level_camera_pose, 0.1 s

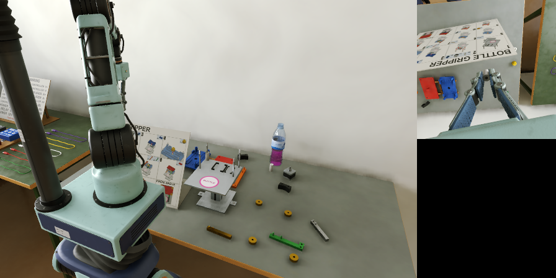R -373 425 1113, -1 100 -1, -97 -1 23, 15. Base. Camera 743, 0 46 89, 100 0 0
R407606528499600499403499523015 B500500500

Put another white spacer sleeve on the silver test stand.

R422608531499600499403499523007
